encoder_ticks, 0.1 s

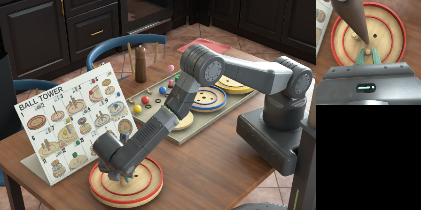R joints -98 73 49 -17 80 148, 94 625 57, 33 -30 -89, -68 -73 -1, 21. Torso joints 478. Base. Camera -1066 1063 1152, 75 -37 -55, -44 -90 -1
928,2877,2600,1857,2959,3728,21,478,0,0,2048

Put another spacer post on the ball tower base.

928,2881,2601,1857,2954,3729,0,478,0,0,2048
